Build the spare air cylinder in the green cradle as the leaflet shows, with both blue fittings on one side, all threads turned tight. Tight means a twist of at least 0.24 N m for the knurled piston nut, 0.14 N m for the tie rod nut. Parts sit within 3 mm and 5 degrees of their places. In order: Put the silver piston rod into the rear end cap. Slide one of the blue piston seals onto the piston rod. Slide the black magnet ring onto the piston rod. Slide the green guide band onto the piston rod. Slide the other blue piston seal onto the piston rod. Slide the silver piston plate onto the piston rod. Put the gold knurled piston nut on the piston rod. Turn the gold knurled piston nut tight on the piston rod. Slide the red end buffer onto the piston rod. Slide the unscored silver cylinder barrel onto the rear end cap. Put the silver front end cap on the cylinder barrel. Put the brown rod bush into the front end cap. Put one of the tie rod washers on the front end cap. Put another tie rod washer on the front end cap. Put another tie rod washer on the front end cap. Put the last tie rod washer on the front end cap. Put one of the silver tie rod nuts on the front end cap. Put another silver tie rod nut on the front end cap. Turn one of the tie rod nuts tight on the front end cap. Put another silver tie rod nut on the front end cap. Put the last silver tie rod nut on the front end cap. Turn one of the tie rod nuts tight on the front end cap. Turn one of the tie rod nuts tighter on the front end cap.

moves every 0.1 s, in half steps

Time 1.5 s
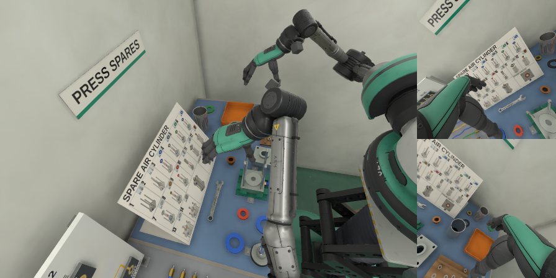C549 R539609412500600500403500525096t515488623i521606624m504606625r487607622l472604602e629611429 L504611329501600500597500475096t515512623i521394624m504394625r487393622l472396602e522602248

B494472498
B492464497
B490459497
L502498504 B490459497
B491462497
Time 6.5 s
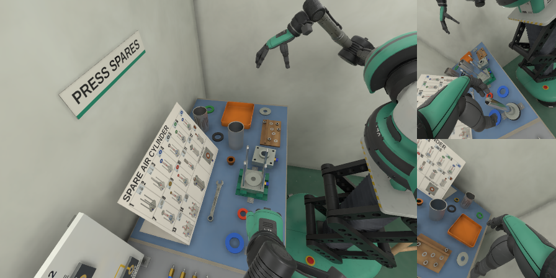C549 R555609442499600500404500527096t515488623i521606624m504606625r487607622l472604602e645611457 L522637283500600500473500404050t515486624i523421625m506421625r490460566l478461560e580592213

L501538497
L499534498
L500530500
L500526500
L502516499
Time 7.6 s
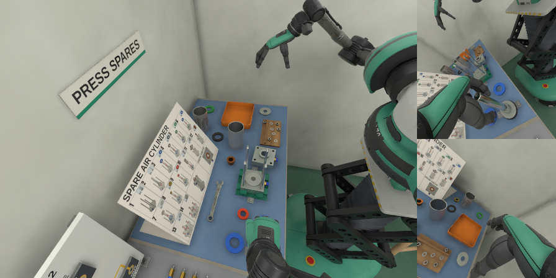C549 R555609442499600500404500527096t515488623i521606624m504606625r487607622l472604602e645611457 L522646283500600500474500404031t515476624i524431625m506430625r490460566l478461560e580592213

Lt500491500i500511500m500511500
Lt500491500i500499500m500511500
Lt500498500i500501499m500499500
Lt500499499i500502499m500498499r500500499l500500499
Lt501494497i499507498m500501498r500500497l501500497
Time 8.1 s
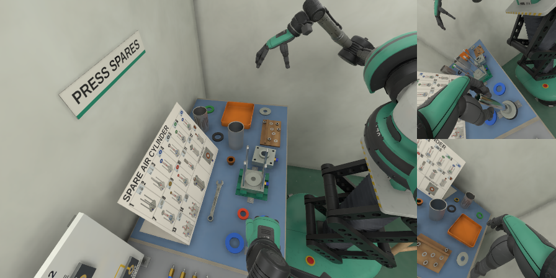C549 R555609442499600500404500527096t515488623i521606624m504606625r487607622l472604602e645611457 L522646283500600500474500404018t515468624i524435625m506435625r490460566l478461559e580593213

Lt501486495i498510498m500507497
Lt501488496r500500497l501499497
Lt501493498i499507499m500504499r500500497l501500497
L500498500r500500497l500500498
L500490500r500500497l500500498
L500480500t501492498i499508498m500505499r500500497l500500498
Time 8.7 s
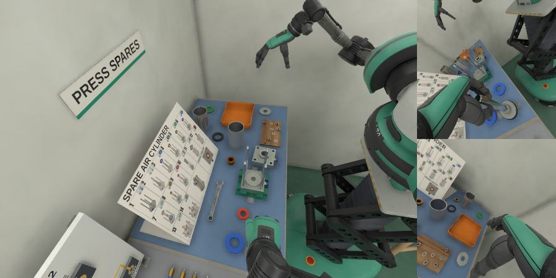C549 R555609442499600500404500527096t515488623i521606624m504606625r487607622l472604602e645611457 L523645283500600500474500404013t516466623i523437625m506438624r490460561l479461555e580592213

L500474500t501490498l500499498
L502474499t501488496i499509497m500506498r500499497l500499498
L502480499t501485495m500506497
L501488502t501484494i499509497m500507497l500499499
L501494502499500498500t501483494i499510497m500508497r499499499l500499499
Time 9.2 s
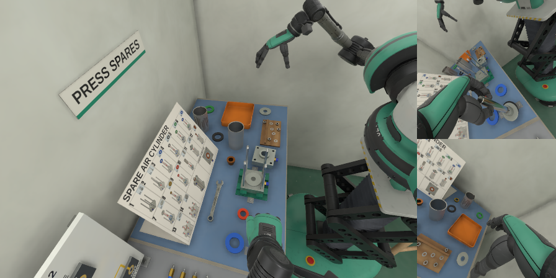C549 R555609442499600500404500527096t515488623i521606624m504606625r487607622l472604602e645611457 L523641283500600500474500404012t516466623i524439625m506439625r491459557l479459552e581592213

hold
Li498510497m500509497r499499499
L501494502
L499480512
L498460523
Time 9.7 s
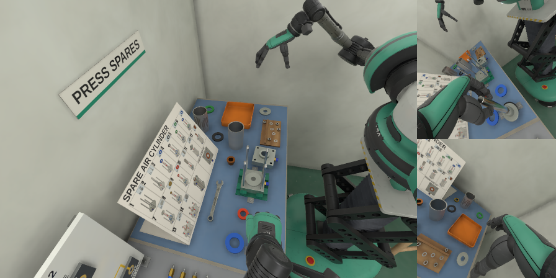C549 R555609442499600500404500527096t515488623i521606624m504606625r487607622l472604602e645611457 L522640284500600499473499404012t515466623i524439625m507439625r490458556l478459551e579594213

L497440544
L496426558e447546533
L495418565
L496416567
L497416571
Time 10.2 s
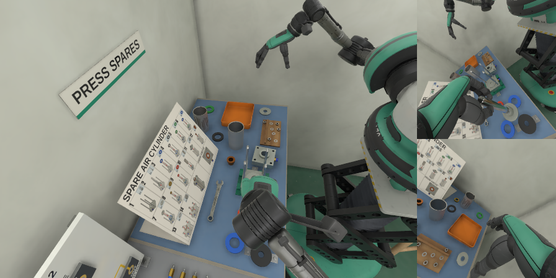C549 R555609442500600500404500527096t515488623i521606624m504606625r487607622l472604602e645611457 L521621299500600499473499404012t515466623i524440625m507439625r490458556l478459551e565605223

L498418572
L499422574
L503426577
L504432581
L506438584t503483494m499509495r500499500
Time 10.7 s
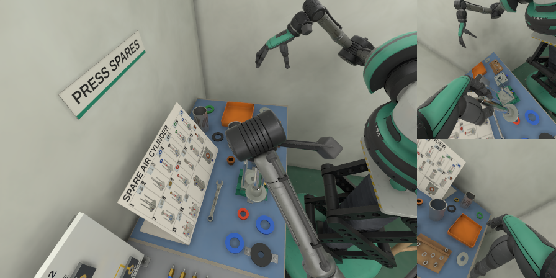C549 R555609442500600500404500527096t515488623i521606624m504606625r487607622l472604602e645611457 L521601319501600499473499404012t515466623i524440625m507439625r490458556l478459551e547603243

L512448590
L516460595
L521480597
L524496589e482488554
L516516555
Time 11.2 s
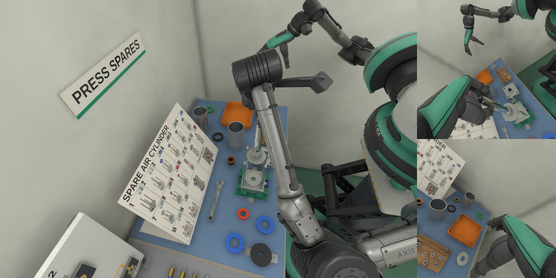C549 R555609442500600500404500527096t515488623i521606624m504606625r487607622l472604602e645611457 L525593345500600498473499404011t516466623i524439625m506440624r490457556l478459551e537597263

L508528521
L501522502
hold
hold
hold
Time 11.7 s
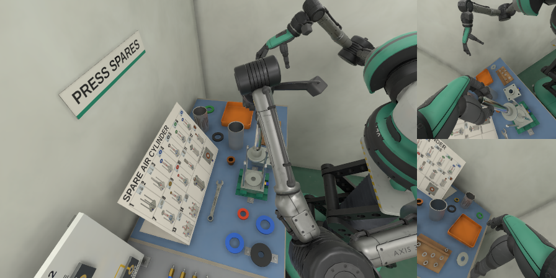C549 R555609442500600500404500527096t515488623i521606624m504606625r487607622l472604602e645611457 L526598347500600499473499404011t517466624i524439625m506440624r490457556l478459551e538600263

Lt501483494m500507497
hold
L501506497
L499522498503500501500
L497540499
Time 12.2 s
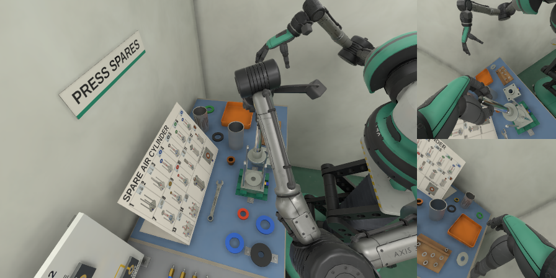C549 R555609442499600500404500527096t515488623i521606624m504606625r487607622l472604602e645611457 L526600348500600500473500404011t516466624i524439625m506440625r490457556l478459551e538601262

L497554499
L499564498
L499568498
L500568500
L500568500
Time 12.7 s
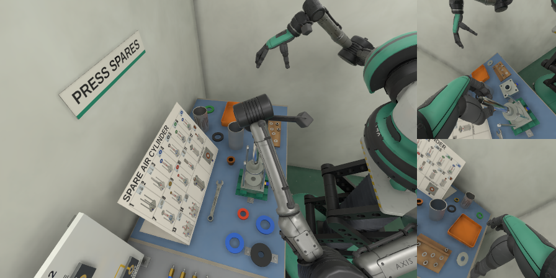C549 R555609442499600500404500527096t515488623i521606624m504606625r487607622l472604602e645611457 L525616347500600500473500404011t516466624i524439625m506440625r490457556l478459551e542611257

L500566500
L500562500
L502552499
L502534499
L500516500
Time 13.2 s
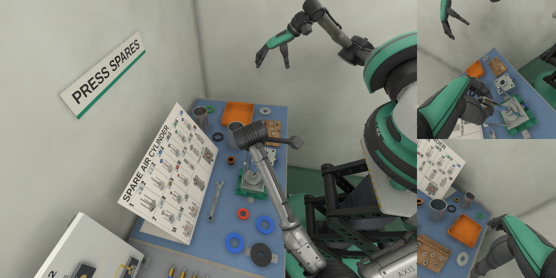C549 R555609442499600500404500527096t515488623i521606624m504606625r487607622l472604602e645611457 L525634347500600500473500404011t516466624i524439625m506440625r490457556l478459551e546618254

hold
hold
hold
L500500500t500483494
L499502503
hold
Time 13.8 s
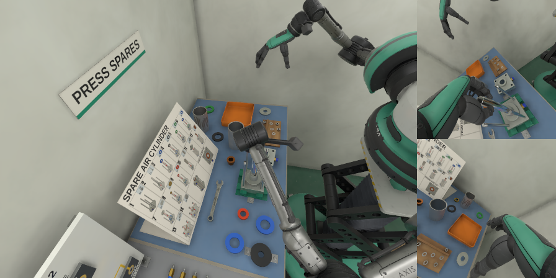C549 R555609442499600500404500527096t515488623i521606624m504606625r487607622l472604602e645611457 L525635348500600500473500404011t516466623i524439625m506440625r490457556l478459551e546618254

L499502503
L496504502498500501500
L496504502
hold
hold
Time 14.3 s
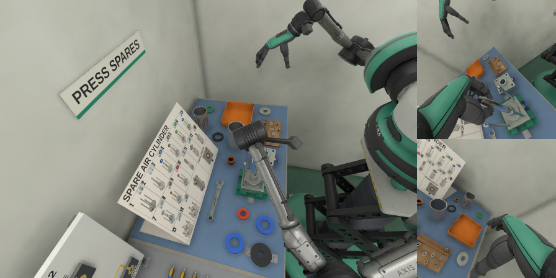C549 R556609442499600500404499527096t515488623i521606624m504606625r487607622l472604602e645611457 L525635348499600500473500404011t516466623i524440625m506440625r490457556l478459551e546618255

hold
hold
L497506499
L496506500
L496506500499500498500
L496506500
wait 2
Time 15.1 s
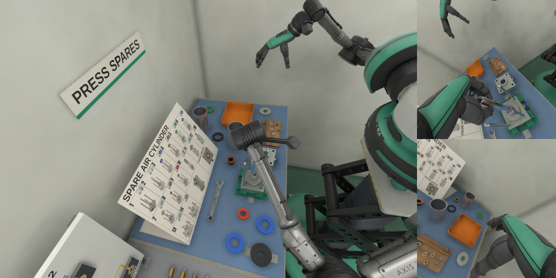C549 R556609442499600500404499527096t515488623i521606624m504606625r487607622l472604602e645611457 L524635348500600500473500404011t516466623i524440625m506440625r490457556l478459551e545618255

L497508499500500500500
hold
hold
L498506501
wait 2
L498506501
hold
L498506501
L498508501
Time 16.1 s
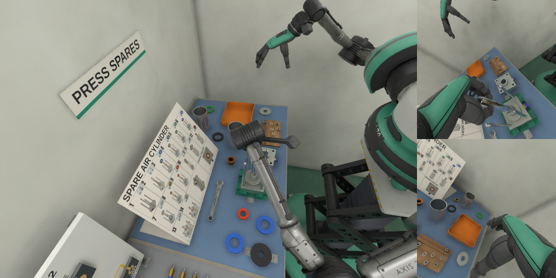C549 R556609442499600500404499527096t515488623i521606624m504606625r487607622l472604602e645611457 L524635348500600500473500404011t515466623i524440625m506440625r490457556l478459551e545618255

L498510501e500498496
L498512501
hold
L496514502
L496516502t501485495i498510497
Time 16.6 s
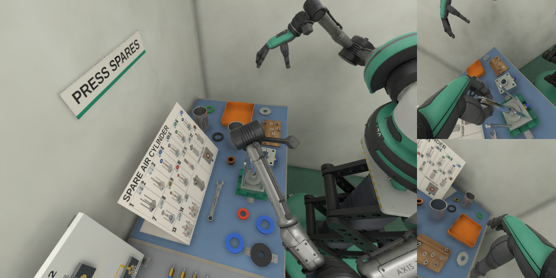C549 R556609442499600500404499527096t515488623i521606624m504606625r487607622l472604602e645611457 L524635349500600500473500404011t515466623i524440625m506440624r490457556l478459551e545617255

L497518499
L497518499
L500518496
L504518494
L504516491
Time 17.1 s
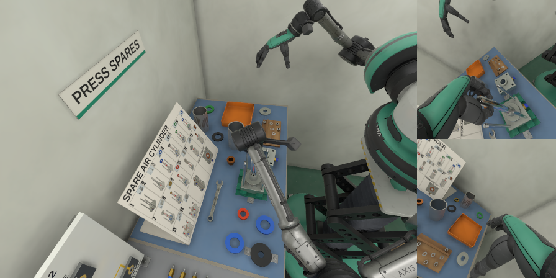C549 R556609442499600500404499527096t515488623i521606624m504606625r487607622l472604602e645611457 L525636348500600500473500404011t515466623i524440625m506440624r490457556l478459551e546617254

L504516491
L505516493
L505516493
Lm500505498
L499514498
L499514498t502483494
